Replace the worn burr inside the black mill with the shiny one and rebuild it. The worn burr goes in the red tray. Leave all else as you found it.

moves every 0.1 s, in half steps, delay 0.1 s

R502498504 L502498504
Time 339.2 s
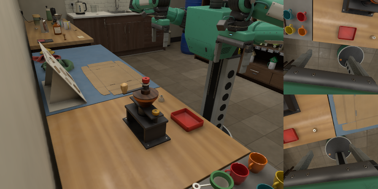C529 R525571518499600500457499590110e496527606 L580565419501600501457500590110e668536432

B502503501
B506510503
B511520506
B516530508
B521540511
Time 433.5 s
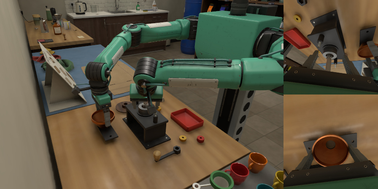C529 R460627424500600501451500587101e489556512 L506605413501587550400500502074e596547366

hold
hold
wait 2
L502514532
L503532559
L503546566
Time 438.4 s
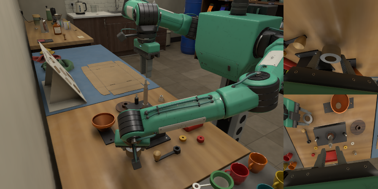C529 R505577425499600500452499587030e491527518 L494634387500587550400500501057e584566375

R501558502 L501526502
R501552502 L502510504499500498517
R502532504
R503514503500500500470 L503500503
hold
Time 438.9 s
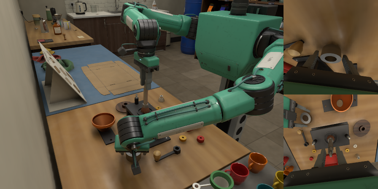C529 R505590425499600501452499587028e490532518 L494639387501587550400501502074e583569376

hold
hold
R501498502498500501500 L503492501
L502470495
R501492502 L505442491
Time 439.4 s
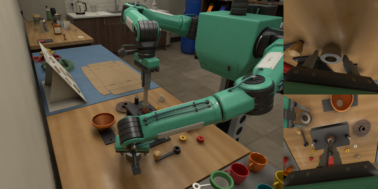C529 R505590425499600500452499587014e490532518 L494638386501587550400501502074e584568375

R503466501 L511416511e515458483
R503432501 L518396534500500500460e521442477
R503404503 L524392553500502500460e525442477
R502390504e509474501 L527398567500502500460e525448481
R502388504e521450494 L531418582502500499479e524458484
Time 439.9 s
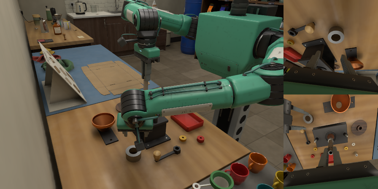C529 R505575425499600500452499588014e492525518 L498614393501587550400500502040e591553368

R499394503e526440494 L535440592e519468488
R497410510e519456499 L533466582e512482493
R490440523 L524486566e507492497
R471476546 L514498540
R457506569 L505500517
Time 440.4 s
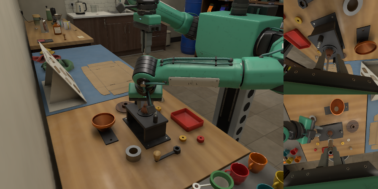C529 R504553428499600500452499588014e494515522 L506603413501587550400500502030e596547366

R448524586 L500500506
R447528593
R446530595e473524593
R446528595e479524591
R447526593e483528587
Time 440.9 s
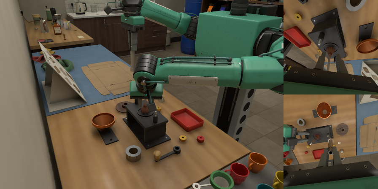C529 R489560452499600500452500588014e486521547 L506604414502586550400501502030e596547366

R447528588e488530583
R455524574e494524565
R469518556
R486508529
R499498507500500500500
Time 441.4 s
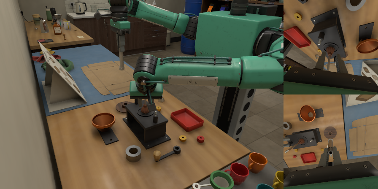C529 R476567471500600500452500588014e485527564 L506604414502586550400501502030e596547366

hold
R504496498 L503498501
hold
hold
hold
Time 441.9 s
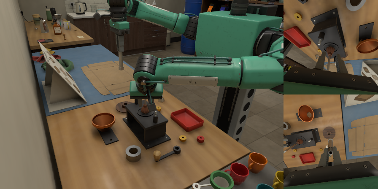C529 R476567471500600500452500588014e485527564 L506604414502586550400501502030e596547366

hold
hold
L504508531
L504520559
L503530566
L501534551
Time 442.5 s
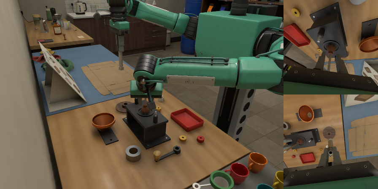C529 R476567471500600500452500588014e485527564 L506607422502586550400501502030e593549367

L504524531
L505512511500500500470
L503502501
R504496500
hold
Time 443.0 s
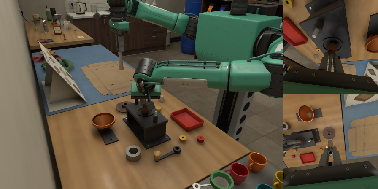C529 R476567471500600500452500588014e485527564 L506611428502586550400501502015e592551368

L503494501
L503472501e497484503
L503444501e501472502
L504422500e500462504
L504406500
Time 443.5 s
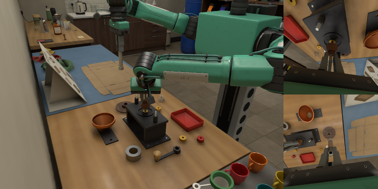C529 R477567471500600500452500588014e485527564 L506601428502586550400501502015e592545368

L504400500
L504398500
L504404500e497460510
L505408502e498458512
L515424505500502500500e503466507
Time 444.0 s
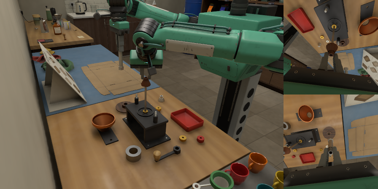C529 R476567471500600500452500588014e485527564 L506576428502586550400501502015e593533370

L529446508e513478499
L553492513501502502500e531496481
L577536519
L584570520500502500500
L580590522
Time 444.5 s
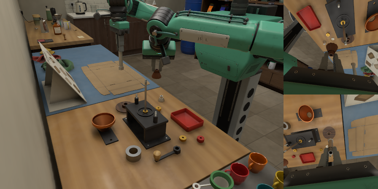C529 R477567471500600500452500588014e485527564 L521577432502587550400500504015e604533364

L576598523500504500500e538542472
L575598521e536538477
L575598521500502500500e536544477
L575596519500502500500e533544480
L575596519500504500500e530542484
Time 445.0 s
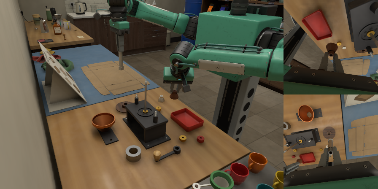C529 R477566471500600500452500588014e485527564 L541605438503587550400500506015e615544357

L573596520e525544488
L561578516500502500500e519538492
L546558514e515530494
L525530507e506516498
L510508503
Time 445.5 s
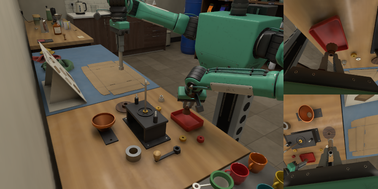C529 R477566471500600500452500588014e485527564 L555624442504587550400500508015e620552354

hold
hold
L501518502
L501538502
L502546499499500498500
L502542499
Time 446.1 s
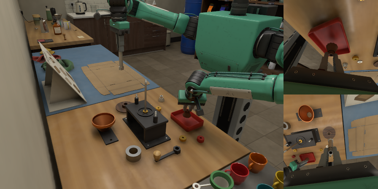C529 R477567471500600500452500588014e485527564 L555629442504587550400500508015e619556355

L501528502
L501512502500500500515
L503502501
hold
hold
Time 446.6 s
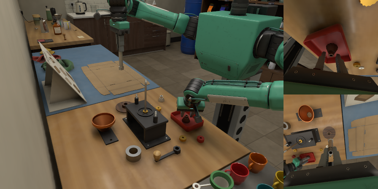C529 R477567471500600500452500588014e485527564 L555635442505587550400501508030e618558355

L500496500
L495480498
L488466503
L471472529e458484513
L455484559e425490528
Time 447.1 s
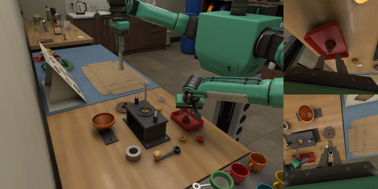C529 R477566471500600500452500588014e485527564 L552630444505587550400501508030e614556356

L441490582e404498541
L436492593501498502500e400502551
L438494596e399504560
L441494593e406504562
L450494579
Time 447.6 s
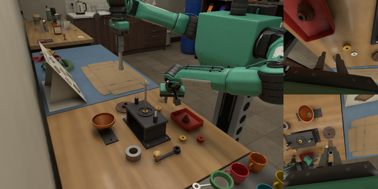C529 R476567471500600500452500588014e485527564 L534629468504587550400501507030e588555371

L462494556
L480496532
hold
hold
hold
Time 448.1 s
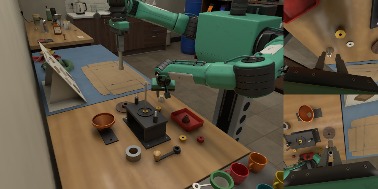C529 R477567471500600500452500588014e485527564 L529628476504587550400501507030e581556377

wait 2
L504498498
hold
L504500498
L504500498
hold
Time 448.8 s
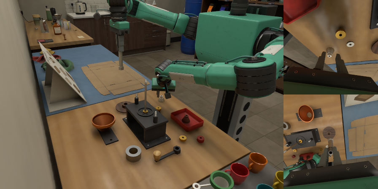C529 R476567471500600500452500588014e485527564 L529628476504587550400501507030e581556376

hold
L506506532
L508516563501498502500
L507528571
L505534556
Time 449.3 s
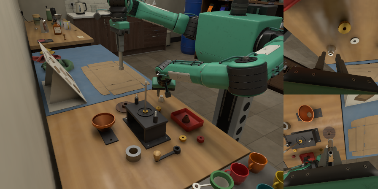C529 R476567471500600500452500588014e485527564 L530632486503586550400500506030e575558382

L506526532
L505510511500500500470
hold
hold
hold
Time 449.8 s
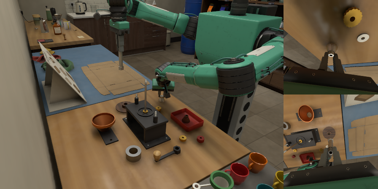C529 R476567471500600500452500588014e485527564 L531636490503587550400500506015e573560386

L502492499
L500466494e504478494
L498436484
L488412455500498500500
L480404428500498500500
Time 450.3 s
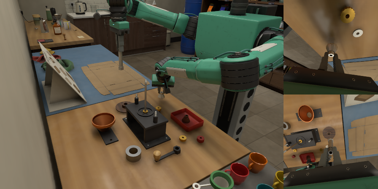C529 R476567472500600500452500588014e485527564 L529624486503587550400500506015e576553382

L474400414
L473404412500498500500e545462462
L472404414e543460467
L472404414e539464473
L471404412
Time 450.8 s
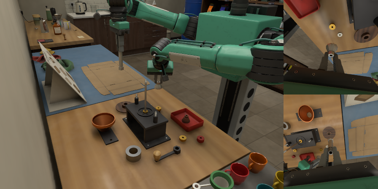C529 R476567471500600500452500588014e485527564 L521598462502587550400500504015e588542372

L471406412500498500500
L474408414
L473410412
L468426405498498501500e512476497
L466446400e506484500
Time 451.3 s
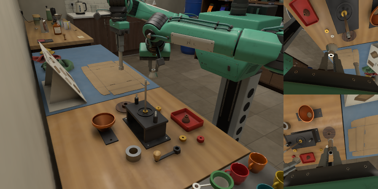C529 R477567471500600500452500588014e485527564 L512574437501587550400500503015e595535369

L472472410500498500500e500498500
L477492427e496506502
L487500458
L496500484
hold
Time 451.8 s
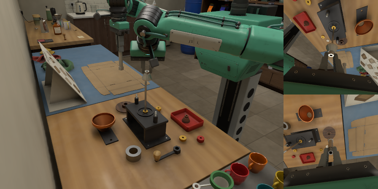C529 R476567471500600500452500588014e485527564 L506571420501586550400500502015e595534368

hold
hold
hold
L502504527
L502508549
L501510540
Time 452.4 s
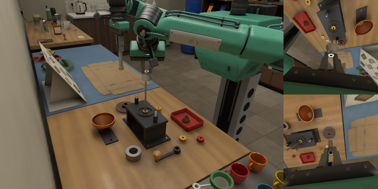C529 R477567471500600500452500588014e485527564 L506572424501587550400500502015e594535369

L502510514
L503512501502500499500
L504512498
L503510501
L503508501
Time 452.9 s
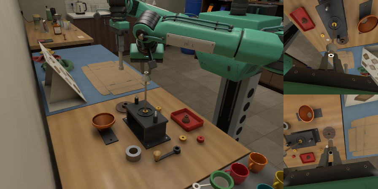C529 R476567471500600500452500588014e485527564 L506575428501586551400500502015e593537369

L504506500
hold
hold
hold
L503526501
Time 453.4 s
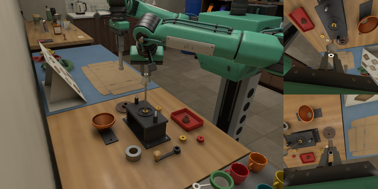C529 R476567471500600500452500588014e485527564 L506577428501586550400500502015e593537369

L503556501
L504576498e494538496
L504584498e495536498
L504590500
L504588500
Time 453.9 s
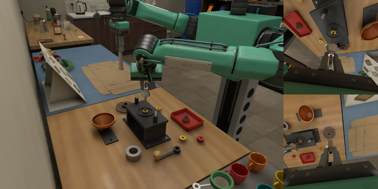C529 R476567471500600500452500588014e485527564 L506597428501586551400500502015e593547368

L504576498
L504564500
L504540498
R505496496 L503516501497500499515
R515490474
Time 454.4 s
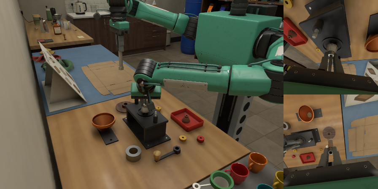C529 R477567471500600500452500588014e485527564 L506612428502586550400501502021e592554368

R529484449 L504498498500500500500
R543476420 L503498497
R553470401e511474399 L502496495
R556468393e518470391 L503480480
R555470396e525476391 L502464456
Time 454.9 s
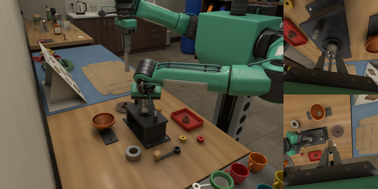C529 R487561449500600500452500588014e487521542 L506610426502586550400501502030e593554367

R556470398e531482390 L498460425500498500500e516482491
R554472398e537486390 L494468399500494500500e517486489
R543482415e533492411 L488488386500488500500
R534492439e527498433 L482508386498484501540
R518496469499500498500e515502462 L481540400498484501540
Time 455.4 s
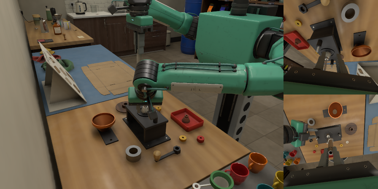C529 R500556424499600500452499588014e495517517 L503605399497586550400500494041e598551364

R507496491 L481564411498482501533
L481580415498482501500
L482580419498482501500
L488568434498486501500
L492550454498490501500
